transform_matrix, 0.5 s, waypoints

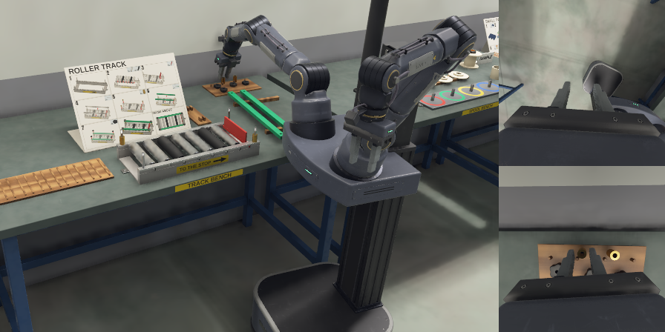R 115 -884 46, 8 -29 -95, -97 -26 0, 28. L 267 446 333, 0 0 -100, 34 -94 0, 43. Base. Camera 1012 1426 981, -36 -79 -49, -92 38 6
right matrix: 0.244 -0.967 0.077 0.115 -0.921 -0.256 -0.294 -0.884 0.304 0.001 -0.953 0.046; gripper: 0.028
left matrix: 0.939 0.345 -0.001 0.267 0.345 -0.939 -0.004 0.446 -0.002 0.003 -1.000 0.333; gripper: 0.043
base: 0.000 0.000 0.000

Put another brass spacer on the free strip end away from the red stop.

right matrix: 0.243 -0.967 0.082 0.116 -0.918 -0.256 -0.304 -0.883 0.314 -0.001 -0.949 0.037; gripper: 0.000
left matrix: 0.939 0.345 -0.001 0.267 0.345 -0.939 -0.003 0.446 -0.002 0.003 -1.000 0.333
